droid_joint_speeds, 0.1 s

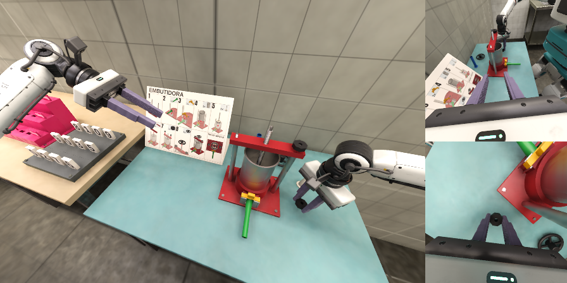R joints 89 69 -109 118 -99 72 -57, 380 -310 52, 1 2 -100, 96 30 1, 34. L joints 72 51 -49 79 -55 92 -62, 499 182 328, -7 -82 -57, -100 9 0, 45. Torso joints 347. Base. Camera 153 2 561, 73 2 -68, 3 -100 0

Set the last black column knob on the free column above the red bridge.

[0.33, 0.43, 0.32, 0.29, 0.48, 0.37, -0.60, 1.00, 0.00, -0.01, 0.00, -0.01, 0.00, 0.00, -0.01, 0.65, 0.000, 0.000, 0.000, 0.00]
